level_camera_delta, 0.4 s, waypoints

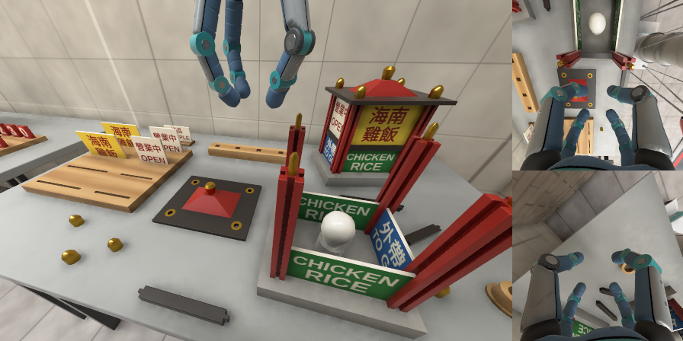R 483 177 105, 0 100 1, -100 0 7, 55, tips 0 -34 123, 34 0 123, 0 34 123, -34 0 123. L 1 32 186, 0 100 -1, 55 -1 -83, 39, tips 0 26 123, 27 0 123, 0 -26 123, -27 0 123. Base. Head 15 35. Camera 307, 0 57 82, 100 0 0

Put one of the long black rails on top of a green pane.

R500500500500500500499t500500500i500500500m500500500r501500500 L487506495500467501501t500500500i501500500m500499500r499500500 B500500500 E500500
